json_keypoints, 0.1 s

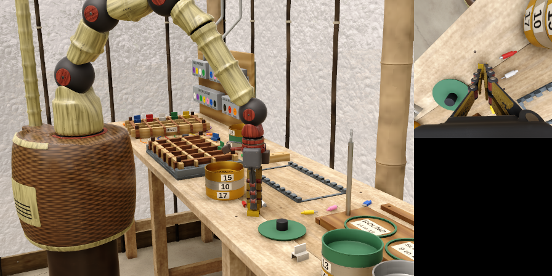R 276 -551 39, 0 0 -100, 84 54 0, 3. Base. Camera -814 -1468 605, 68 69 -25, 71 -71 -3
{"arm": {"points": [275.4, -550.6, 159.0, 266.0, -557.3, 39.0, 285.2, -545.0, 39.0]}, "base": [0.0, 0.0, 0.000]}

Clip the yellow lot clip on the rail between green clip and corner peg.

{"arm": {"points": [276.4, -551.3, 185.1, 268.0, -557.2, 65.1, 284.9, -546.4, 65.0]}}
